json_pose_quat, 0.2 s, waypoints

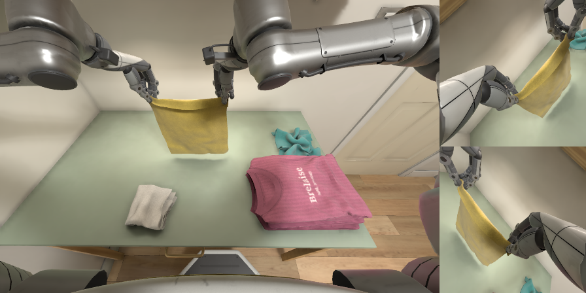R 540 -12 1077, 3 -1 -100, 94 34 3, 0, tips 18 46 135, 24 63 133, 9 61 138, -11 55 131. L 541 215 1075, 4 0 -100, -94 34 -4, 0, tips 19 -52 133, 25 -68 135, 5 -67 135, -11 -64 131. Base. Head 0 49. Camera 133 1 1327, 66 0 -75, 0 -100 0
{"right": {"position": [0.540, -0.012, 1.077], "rotation": [0.017, 0.575, 0.818, 0.006], "gripper": 0.000, "thumb": [0.018, 0.046, 0.135], "index": [0.024, 0.063, 0.133], "middle": [0.009, 0.061, 0.138], "ring": [-0.011, 0.055, 0.131]}, "left": {"position": [0.541, 0.215, 1.075], "rotation": [0.015, -0.573, 0.819, -0.011], "gripper": 0.000, "thumb": [0.019, -0.052, 0.133], "index": [0.025, -0.068, 0.135], "middle": [0.005, -0.067, 0.135], "ring": [-0.011, -0.064, 0.131]}, "base": [0.000, 0.000, 0.000], "head": [0.000, 0.851]}

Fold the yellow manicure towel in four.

{"right": {"position": [0.540, -0.012, 1.078], "rotation": [0.018, 0.575, 0.818, 0.006], "thumb": [0.023, 0.081, 0.116], "index": [0.023, 0.050, 0.128], "middle": [0.006, 0.043, 0.129], "ring": [-0.011, 0.056, 0.131]}, "left": {"thumb": [0.022, -0.080, 0.117], "index": [0.023, -0.051, 0.129], "middle": [0.006, -0.058, 0.131]}, "base": [0.001, -0.001, 0.001], "head": [-0.003, 0.851]}
